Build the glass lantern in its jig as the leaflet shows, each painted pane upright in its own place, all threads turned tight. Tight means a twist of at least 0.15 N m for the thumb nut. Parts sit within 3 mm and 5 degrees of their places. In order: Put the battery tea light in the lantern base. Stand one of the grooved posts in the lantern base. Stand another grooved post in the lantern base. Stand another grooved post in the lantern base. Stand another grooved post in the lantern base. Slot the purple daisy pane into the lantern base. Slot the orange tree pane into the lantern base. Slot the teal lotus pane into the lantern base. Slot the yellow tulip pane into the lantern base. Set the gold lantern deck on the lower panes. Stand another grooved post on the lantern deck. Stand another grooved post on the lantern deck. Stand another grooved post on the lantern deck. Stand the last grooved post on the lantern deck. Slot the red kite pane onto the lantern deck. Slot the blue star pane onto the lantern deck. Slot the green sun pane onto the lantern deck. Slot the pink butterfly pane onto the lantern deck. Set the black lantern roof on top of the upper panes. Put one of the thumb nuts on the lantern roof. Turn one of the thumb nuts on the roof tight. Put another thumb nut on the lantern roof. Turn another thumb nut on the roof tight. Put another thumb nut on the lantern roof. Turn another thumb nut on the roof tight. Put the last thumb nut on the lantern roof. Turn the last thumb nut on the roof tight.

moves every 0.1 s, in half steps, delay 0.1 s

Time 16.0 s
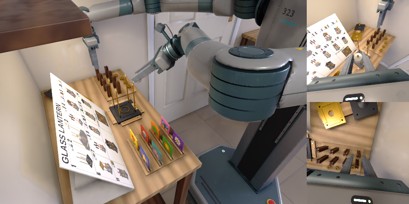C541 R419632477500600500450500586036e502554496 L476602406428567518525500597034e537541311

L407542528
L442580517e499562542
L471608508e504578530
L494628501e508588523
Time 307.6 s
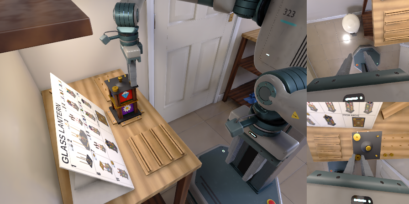C541 R479611407500600500485500599022e497534489 L556615312500600500450500586046e589543235

R502502498500636500500
R502502498500636500500
R502502498498636500500e497500492
R502502498498638500500
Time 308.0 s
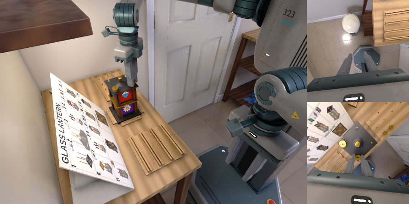C541 R478612407500600500559500581022e497534489 L556615312500600500450500586046e589543235

R502502498498638500500
R502502498500630500500
R502502498500594500500
hold
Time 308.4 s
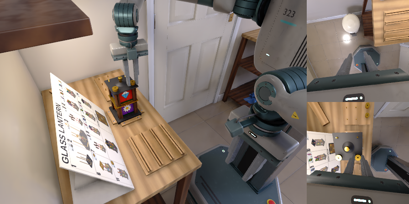C541 R478612406500600500598500522022e497534488 L556615312500600500450500586046e589543235

hold
hold
hold
hold
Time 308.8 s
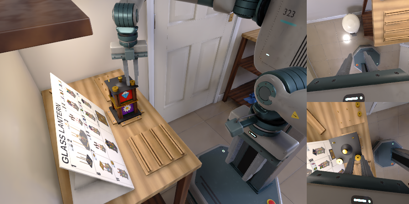C541 R478612406500600500599500514022e497534488 L556615312500600500450500586046e589543235

R502498500
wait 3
R502500498500454500510
R502502498500408500500
R504500498500374500500e498502498
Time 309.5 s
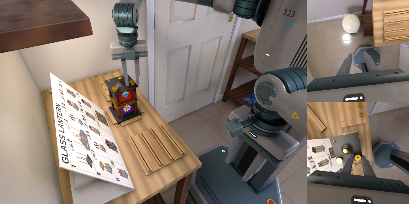C541 R478612406500600500594500534032e497535488 L556615312500600500450500586046e589543235

R504500500500362500500
R504498500500360500500
R502498500500358500500e498500498
R502498500500358500500
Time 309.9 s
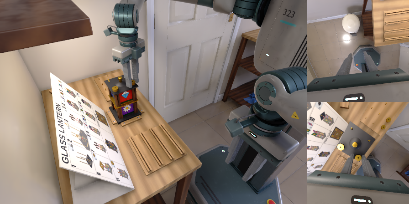C541 R478612406500600500540500591032e497535489 L556615312500600500450500586046e589543235

R502498500500358500500
R502498500500358500500e498498496
R502496500500358500500
R502496500500358500500
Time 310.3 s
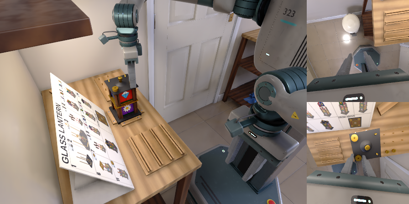C541 R478612406500600500470500595032e497535489 L556615312500600500450500586046e589543235

R502496500500358500500e498496498
R502498500500356502500
R502498500500356502500
R504498500500358502500
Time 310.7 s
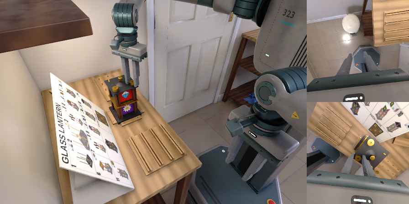C541 R478612407500600500405500532032e497535489 L556615312500600500450500586046e589543235

R504498500500358500500e498500498
R502498500500358500500
R502498500500358500500
R502498500500358502500e498496496
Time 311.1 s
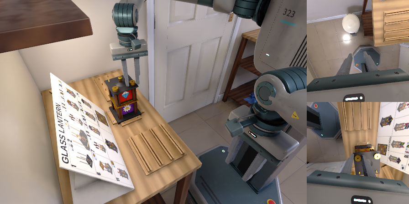C541 R478612407501600500412500453032e497535489 L556615312500600500450500586046e589543235

R502498500500358502500
R504496500500358502500
R504496500500358500500
R502498500500358500500e497502494
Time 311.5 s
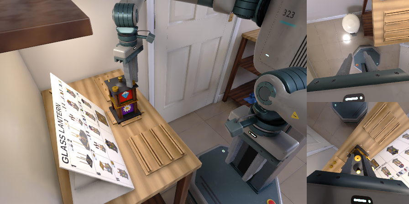C541 R478612407500600500475500403032e497535489 L556615312500600500450500586046e589543235

R502498500500356500500
R502498498500356500500
R502498500500358502500e498498496
R502498500500358502500
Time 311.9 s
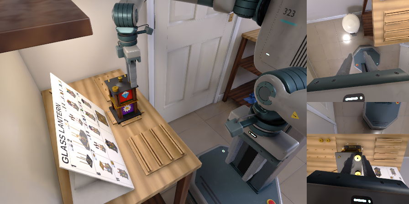C541 R478612407500600500555500416032e497535489 L556615312500600500450500586046e589543235

R502496500500366500500
R504496500500404500500
R502498500500448500500
R502498500500480500500
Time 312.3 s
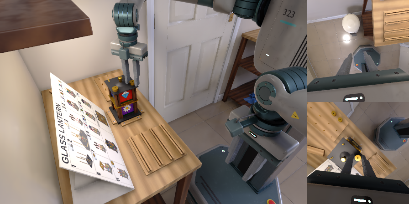C541 R478612407500600500593500463032e497535489 L556615312500600500450500586046e589543235

hold
hold
hold
R504498498500546500482
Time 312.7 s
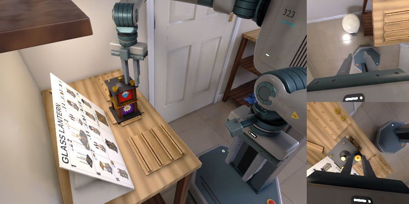C541 R478612407500600500594500465032e497535489 L556615312500600500450500586046e589543235

R504498498500592500500e498494498
R504498500500628500500
R504498500500638500500
R504500500500642500500
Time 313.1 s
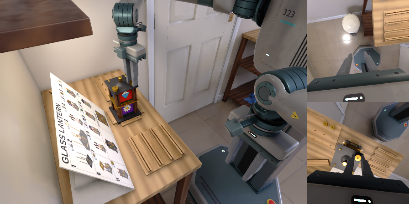C541 R478612407500600500557500418023e497535489 L556615312500600500450500586046e589543235

R504500498500642500500e498498498
R504500498500644500500
R504500498500644500500
R504500498500642500500
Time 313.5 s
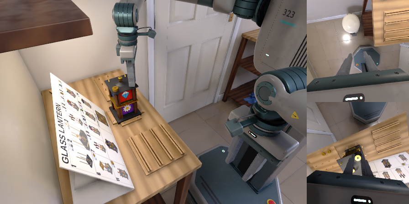C541 R478612407500600500478500403023e497535489 L556615312500600500450500586046e589543235

R502500500500642500500e498502498
R502500500500642500500
R502500500500644500500
R502500500500644500500e498498498
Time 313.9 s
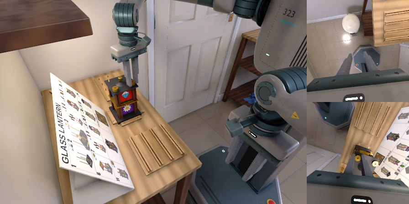C541 R478612407500600500413500450022e497535489 L556615312500600500450500586046e589543235

R502500500500642500500
R502500500500642500500
R504500500500642500500
R504500500500644500500e498502498
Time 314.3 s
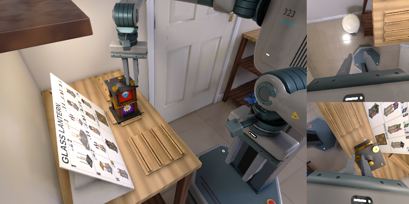C541 R478612407500600500405500530022e497535489 L556615312500600500450500586046e589543235

R504500500500644500500
R504500500500644500500e498498498
R504500500500642500500
R504500500500642500500
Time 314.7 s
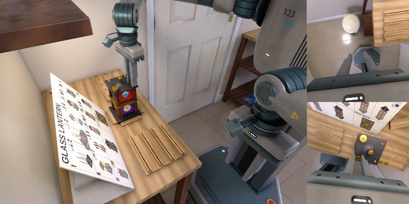C541 R478612407500600500458500591022e497535489 L556615312500600500450500586046e589543235

R504500500500642500500e498502498
R504500498500644500500
R504500498500644500500e498494498
R504500498498642500500
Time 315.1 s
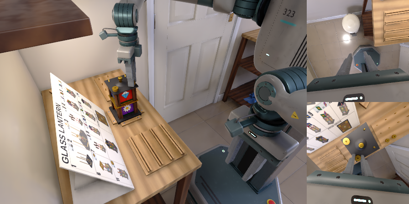C541 R478612407500600500539500592022e497535489 L556615312500600500450500586046e589543235

R504500498498642500500
R504500498500642500500
R504500498500636500500
R504500498500598500500e498498498
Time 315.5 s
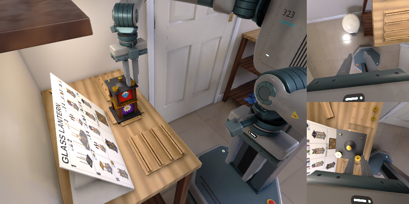C541 R478612407500600500590500544022e497535489 L556615312500600500450501586046e589543235

hold
hold
hold
hold
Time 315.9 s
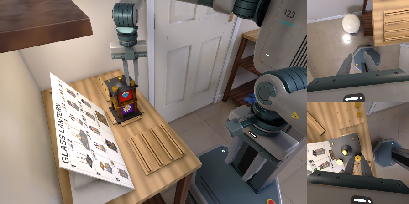C541 R478612407500600500599500512022e497535489 L556615312500600500450501586046e589543235

hold
R502498500500500500500
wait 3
R502498498500454500510
R504500498500408500500
R504500498500372500500
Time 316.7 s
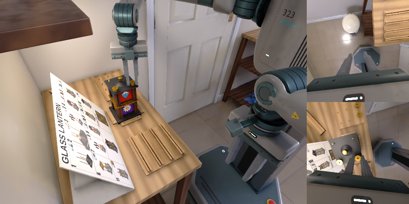C541 R478612407500600500597500524032e497535489 L556615312500600500450500586046e589543235

R504498498500360500500e498498498
R502498498500358500500
R502498498500358500500
R502498500500358500500
